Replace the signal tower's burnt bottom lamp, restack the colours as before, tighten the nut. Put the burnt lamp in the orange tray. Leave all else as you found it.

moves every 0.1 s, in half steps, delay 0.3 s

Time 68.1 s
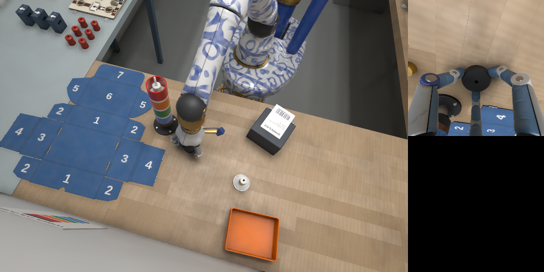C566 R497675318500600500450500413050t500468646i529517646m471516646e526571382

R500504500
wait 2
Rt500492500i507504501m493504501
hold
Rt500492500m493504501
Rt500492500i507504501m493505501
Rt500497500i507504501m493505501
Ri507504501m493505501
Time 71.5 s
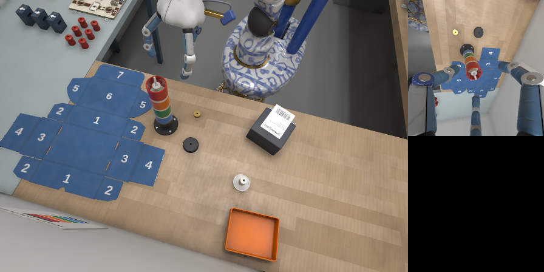C566 R487592341485597480441475423084t500457647i547527646m453527647e548551415

R486568498492506509500
R487584491490506510500
R487588488490508510500
R490586488492506509500
R491572489492504506500
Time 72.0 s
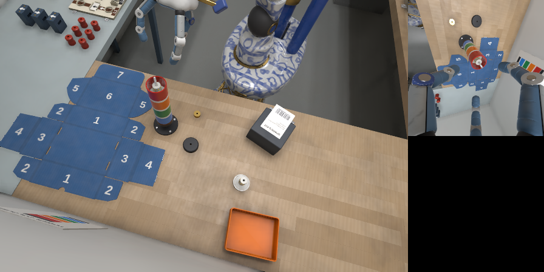C566 R482595347477593473439464430085t500457647i547527646m453527647e554550421

R494554492493504504500
R497530494497502503500
hold
hold
hold
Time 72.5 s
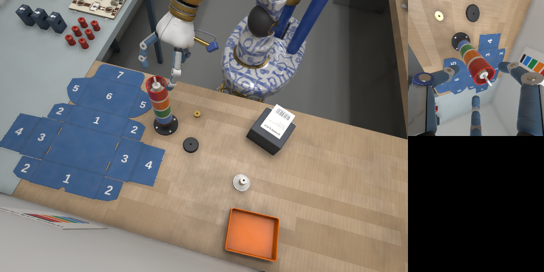C566 R478615345469589468437455436085t500457647i547527646m453527647e556550423

hold
R496510496t500503500i497498500m502499500
R491524489t500505500i495497500m504498500
R487534485t500505500
R487536485t500505500i495497500m504498500
R487532488t500505500i496497500m504498500
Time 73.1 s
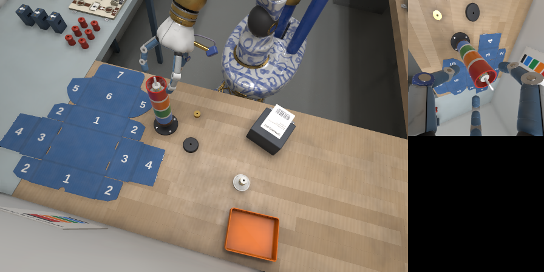C566 R478617344468589468438455436084t500458647i546527646m453527647e555550422

R490526490t500505500i496497500m504498500
R496514496t500505500i496498500m504498500
Rt500505500i496498500m504498500
Rt500505500i496498500m504497500
Rt500505500i496498500m504497500
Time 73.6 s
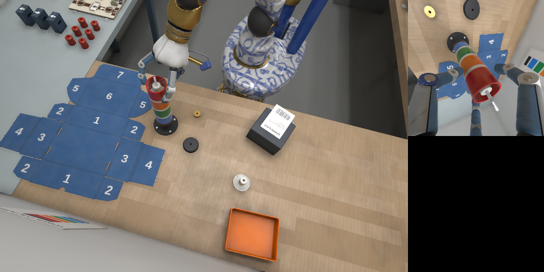C566 R475625340468589468438455436068t500466647i540522646m459524647e550551418

Rt500505500i496498500m505497500
Rt500501500i496498500m505498500
Rt500499500i496498500m505497500
Rt500503499i498499500m503499499
Rt500508498i493497499m507496498
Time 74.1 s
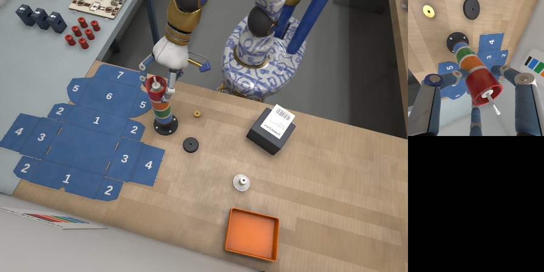C566 R475626340468589468438455436055t500473647i534520646m465520647e550551418

Rt500512496i488493497m512494497
Rt500512496i485492496m514493496
Rm514493496
Rt500511496
hold
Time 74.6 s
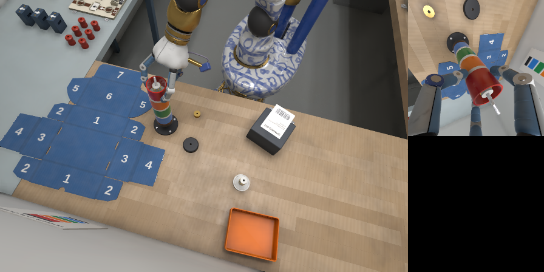C566 R475626340468589468437455436051t500475647i533519647m467518647e550551418

R499494499
R499484499
R499462499
R499438499
R497416500
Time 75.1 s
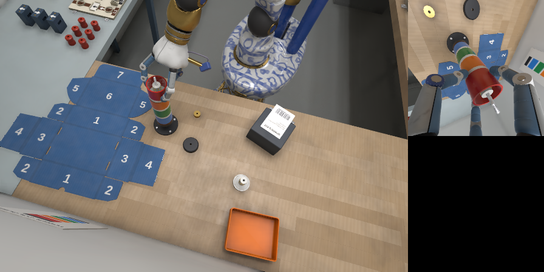C566 R475625340468589468437455436050t500475646i532518647m467518646e550551418

R499406499
R504408496
R508418491500498500500
R521444481500494500500
R532474472500490500500
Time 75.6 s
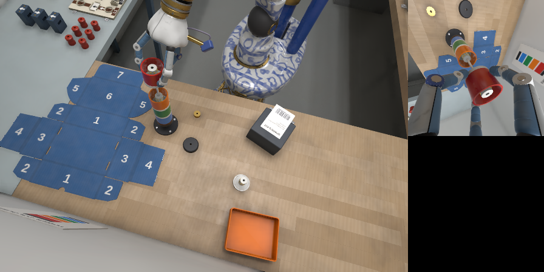C566 R475606340469589468438455436050t500475646i532518647m467518646e552550419

R543506463500490500500
R548532457500490500500
R545564460500490500500
R537588469500490500500
R529604478500488500500
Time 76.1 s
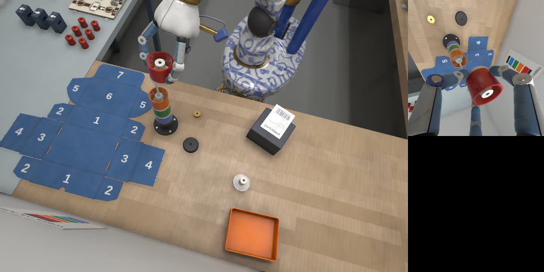C566 R483598333471589466442455432050t500476646i532518647m467518646e552550419

R523608481500488500500
R522610482500490500500
R522610482500490500500
R522610482500490500500
R519608482500490500500
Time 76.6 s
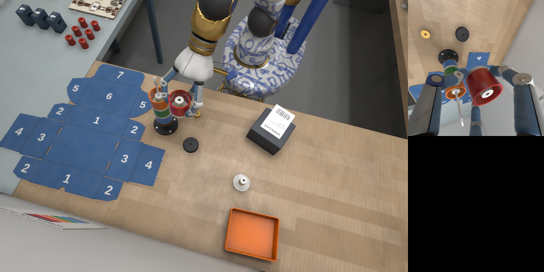C566 R492624326474589464449455427050t500476646i532518647m467518646e552551417

R519606482499492499500
R518604487499494499500
R512586493500496500500
R506562497t500510496i486492495m514494496
R503534500
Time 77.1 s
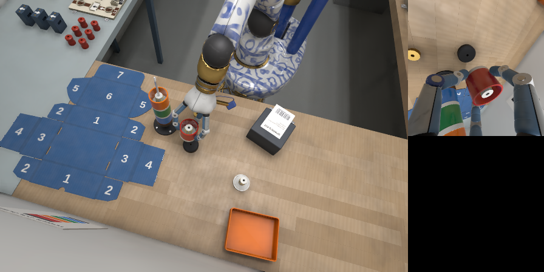C566 R497653321477589462454455423050t500476646i532518647m467518646e545553408

R500512500
hold
hold
hold
hold
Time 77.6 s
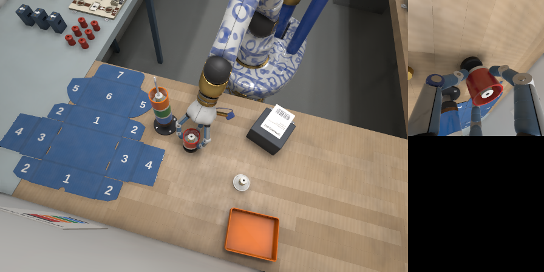C566 R498664321477589462455455422050t500476646i532518646m468518646e541556401

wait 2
R499508501501500499500e487504499
R499518504503500497500
R499524504503500497500
R502522504503500497500
R500518503
R499514501
hold
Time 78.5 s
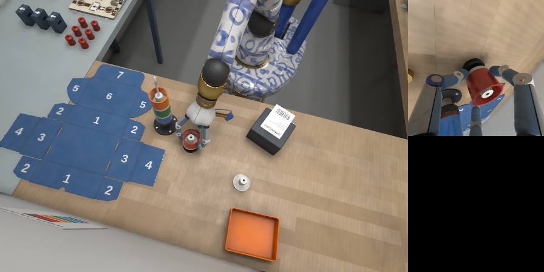C566 R498668321479590463455457422050t500476646i532518646m468519646e539557400

hold
hold
Rt500495499i507504501m493504501
Rt500496498
Ri507504501m493504501
